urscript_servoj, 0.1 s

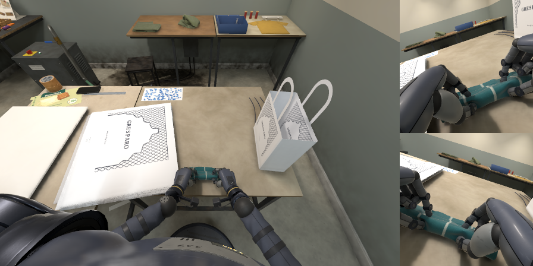R joints -10 16 -37 97 -15 -16 50, 408 0 24, 27 48 -84, 91 15 38, 6, tips 16 31 123, 17 60 125, 7 44 66, -10 41 59, -22 41 53. L joints -19 22 -35 103 -54 -27 96, 392 89 25, 41 -36 -84, -91 -16 -38, 6, tips 17 -31 124, 15 -60 126, 6 -43 70, -10 -41 62, -22 -40 56. Torso joints 799. Base. Camera 121 14 742, 59 12 -80, 19 -98 0
servoj([-0.1759, 0.2874, -0.6507, 1.6892, -0.2572, -0.2824, 0.8718]) # right
rq_move(239) # right
set_thumb([0.016, 0.031, 0.123]) # right
set_index([0.017, 0.060, 0.125]) # right
set_middle([0.007, 0.044, 0.066]) # right
set_ring([-0.010, 0.041, 0.059]) # right
set_little([-0.022, 0.041, 0.053]) # right
servoj([-0.3276, 0.3856, -0.6131, 1.8048, -0.9490, -0.4796, 1.6761]) # left
rq_move(239) # left
set_thumb([0.017, -0.031, 0.124]) # left
set_index([0.015, -0.060, 0.126]) # left
set_middle([0.006, -0.043, 0.070]) # left
set_ring([-0.010, -0.041, 0.062]) # left
set_little([-0.022, -0.040, 0.056]) # left
set_torso([0.799])
set_base([0.000, 0.000, 0.0000])

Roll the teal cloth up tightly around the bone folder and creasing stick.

servoj([-0.1734, 0.2846, -0.6508, 1.6799, -0.2580, -0.2804, 0.8714]) # right
rq_move(255) # right
set_thumb([0.016, 0.036, 0.123]) # right
set_index([0.017, 0.054, 0.123]) # right
set_ring([-0.011, 0.041, 0.059]) # right
set_little([-0.021, 0.041, 0.053]) # right
servoj([-0.3238, 0.3834, -0.6139, 1.7952, -0.9487, -0.4781, 1.6761]) # left
rq_move(255) # left
set_thumb([0.015, -0.032, 0.124]) # left
set_index([0.016, -0.056, 0.125]) # left
set_middle([0.006, -0.044, 0.072]) # left
set_ring([-0.010, -0.041, 0.063]) # left
set_little([-0.021, -0.040, 0.058]) # left
set_base([0.000, 0.000, -0.0002])
